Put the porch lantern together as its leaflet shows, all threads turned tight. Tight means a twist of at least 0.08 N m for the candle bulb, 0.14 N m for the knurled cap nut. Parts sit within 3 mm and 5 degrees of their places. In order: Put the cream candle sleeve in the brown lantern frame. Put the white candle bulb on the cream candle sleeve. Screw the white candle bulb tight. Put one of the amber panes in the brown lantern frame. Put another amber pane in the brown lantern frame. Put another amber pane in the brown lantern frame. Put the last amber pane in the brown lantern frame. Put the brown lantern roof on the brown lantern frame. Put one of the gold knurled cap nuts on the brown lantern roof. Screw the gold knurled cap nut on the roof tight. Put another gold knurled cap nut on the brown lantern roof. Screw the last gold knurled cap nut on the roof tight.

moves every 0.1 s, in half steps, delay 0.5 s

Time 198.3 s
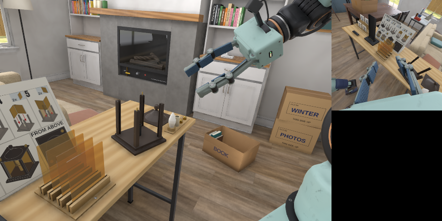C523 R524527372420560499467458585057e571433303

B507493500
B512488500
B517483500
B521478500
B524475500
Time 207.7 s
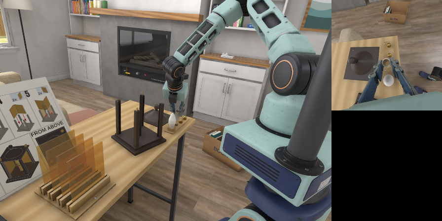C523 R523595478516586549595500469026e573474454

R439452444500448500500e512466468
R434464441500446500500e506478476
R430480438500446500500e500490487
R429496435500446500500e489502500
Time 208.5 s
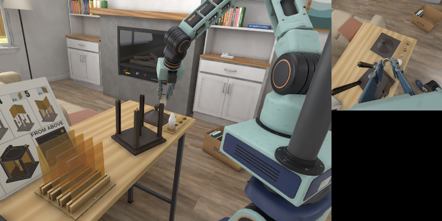C523 R504570460488586550597500524026e580456440

R476548477499482503500
R490540491499492503500
R497526499
R500516500
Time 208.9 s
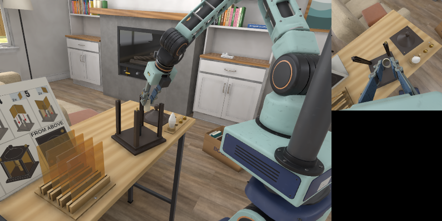C523 R488573445469586541580499561026e575458441

R500508500
R503504501
R503502501
hold
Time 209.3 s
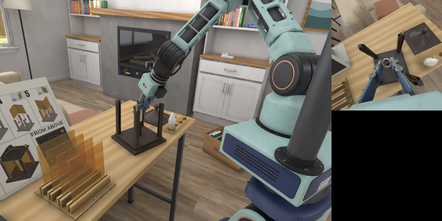C523 R483582441464586536571500570026e569465446

hold
hold
R500502500
R502508499
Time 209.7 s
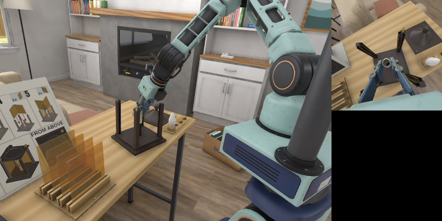C523 R483584441464586537571500570026e568467447

R502510499
R502510499
R502510499
R502512499
R499512498
R499512498
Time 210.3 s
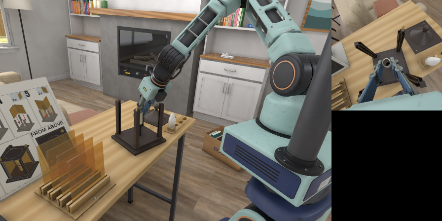C523 R483585441464586537571500570026e568468448

R500512500
R500510500
R500510500
R500510500
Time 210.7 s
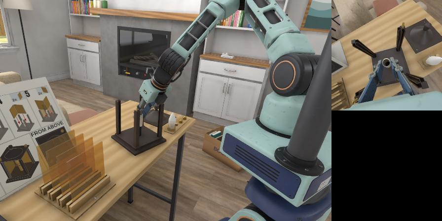C523 R483587441464586537571500570026e567469449

R500510500
R500512500
R500512500
R500510500
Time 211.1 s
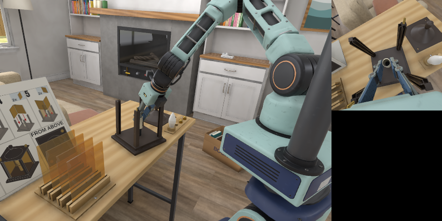C523 R483590441464586537571500570026e565471450

R500510500
R500512500
R500512500
R500510500
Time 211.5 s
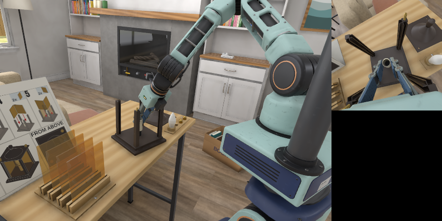C523 R483592441464586537571500570026e564473451

R500510500
R500512500
R500512500
R500510500
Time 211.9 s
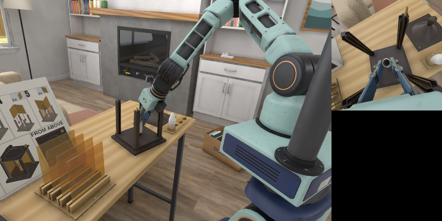C523 R483595441464586537571500570026e563475452

R500510500
R500512500
R500512500
R500500500
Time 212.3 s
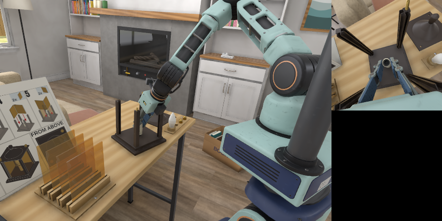C523 R483597441464586537571500570026e562478453

hold
hold
hold
hold
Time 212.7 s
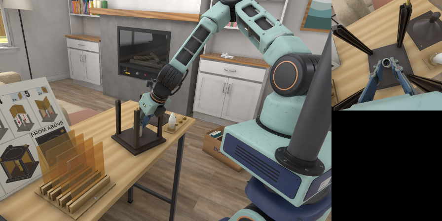C523 R483599441464585537571500570026e561479453

hold
R501500502500500500514
hold
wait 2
R500498500
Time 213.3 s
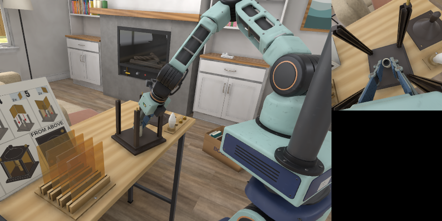C523 R483599441464586537571500570026e561479453

R500486500
R500468500
R500450500
R500440500500498500500
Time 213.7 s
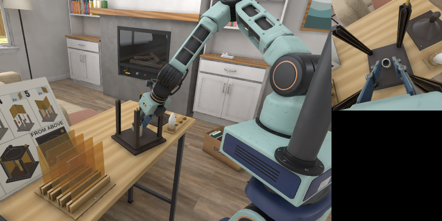C523 R483599441464586537571500570040e561479453

R503436503499494498500e538446471
R509434507498488494504e553444470
R521436516496472489500e571442467
R530442523496458484506e586452473
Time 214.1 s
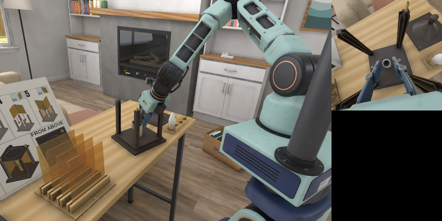C523 R483595441464586537571500570040e563476452

R533444526494452485500e592482496
R531446527494452483500e593514521
R532448529494452483500e586538536
R534448528494450483504e575550541
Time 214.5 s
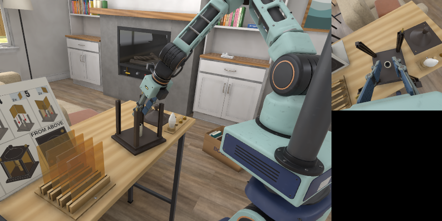C523 R484581442463587534568499574040e571464445

R536458529495448481500e556556541
R540474532497446480500
R542496533499444479500
R545514535501442478500
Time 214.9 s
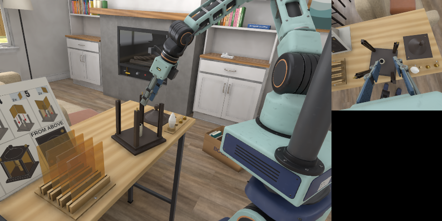C523 R491568447465592519539496592046e591459444

R545536537503442480500
R549556540508442480500
R549566540509444479500
R545566537508448482500
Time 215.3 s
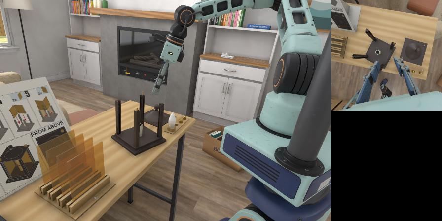C523 R499559453473596503500497600050e604470452

R536564529507456485500e495540521
R525556521505470490500e494534517
R512544510504484494500
R506530504
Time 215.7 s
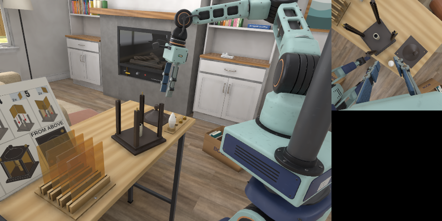C523 R509566461487599496456498590050e605480458

R501516502
R500508500
R499504498
hold
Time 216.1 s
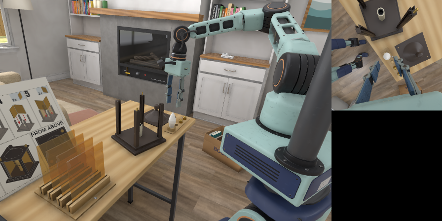C523 R517579467499600498429500571050e603488462

hold
hold
hold
R497514499
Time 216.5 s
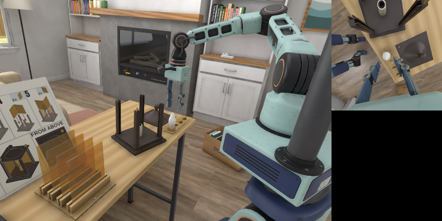C523 R518584468500600500428500569050e602489463

R497532497498500501500
R497546497
R497552497
R497550499
R499544498
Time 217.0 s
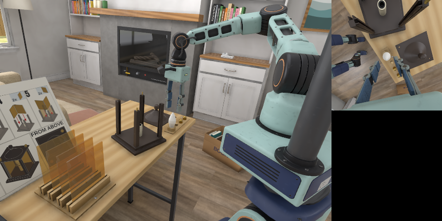C523 R518585468500600500428500569050e602489463

R500534500e498522507
R500524500
R500512500
R500504500
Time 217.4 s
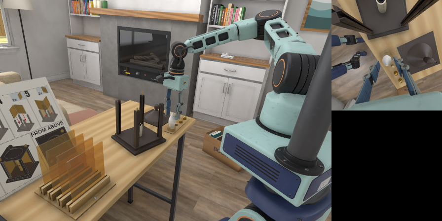C523 R517595467500600499428501569050e600494465

hold
R500500500500500500478
hold
hold
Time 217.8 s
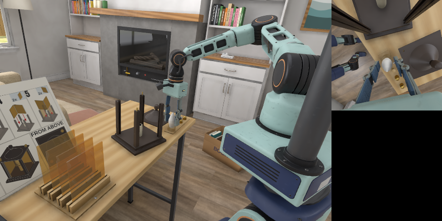C523 R517602467500600499428501569050e599498466

hold
hold
hold
hold
